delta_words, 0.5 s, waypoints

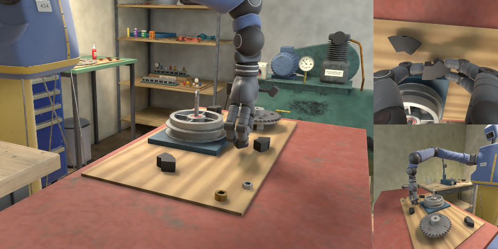R 160 321 934, 0 100 0, -41 0 -91, 43, tips 0 -36 159, 15 27 160, -15 33 159. Camera 374, 1 29 96, 100 -3 0

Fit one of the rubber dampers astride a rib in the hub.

R left 36 up 104 away 31 cw 8 close 15t500505499i500495498m500498499
